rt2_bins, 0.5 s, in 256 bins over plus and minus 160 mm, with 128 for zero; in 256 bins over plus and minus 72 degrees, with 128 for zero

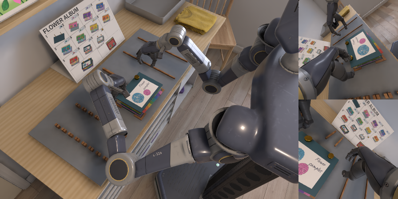R 524 -127 127, 0 0 -100, 99 10 0, 40, tips 15 19 124, 24 75 125, 6 75 125, -10 40 66, -22 39 60. L 529 101 123, 0 0 -100, -13 99 0, 41, tips 15 -19 124, 24 -75 126, 7 -75 125, -10 -40 66, -22 -39 60. Base. Camera 161 547 941, 24 -51 -83, -85 -53 7

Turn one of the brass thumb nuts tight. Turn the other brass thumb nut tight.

0 120 86 139 128 128 161 147 128 128 128 128 128 128 128 128 128 128 128 128 128 128 128 122 160 136 128 128 165 146 128 128 128 128 128 128 128 128 128 128 128 128 128 128 128 128 128 128
